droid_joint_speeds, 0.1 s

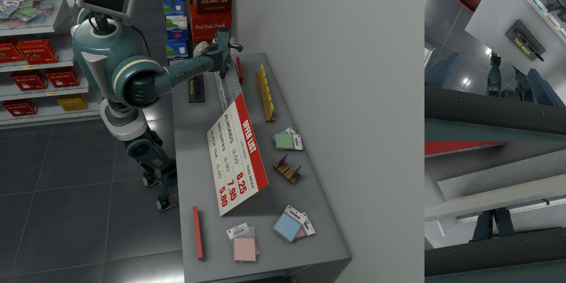R joints 84 -4 -105 47 -87 75 76, 563 20 89, 4 -2 -100, -41 -91 0, 10. L joints 142 43 -125 103 -54 87 -132, 420 217 379, 0 0 -100, 1 -100 0, 110. Torso joints 484. Base. Camera -87 -885 993, 30 48 -82, 84 -54 0

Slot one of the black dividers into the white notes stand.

[0.00, 0.00, 0.00, -0.01, 0.00, 0.00, -0.01, 0.84, 0.00, 0.00, 0.00, 0.00, 0.00, 0.00, 0.00, 0.00, 0.001, 0.000, 0.000, 0.00]
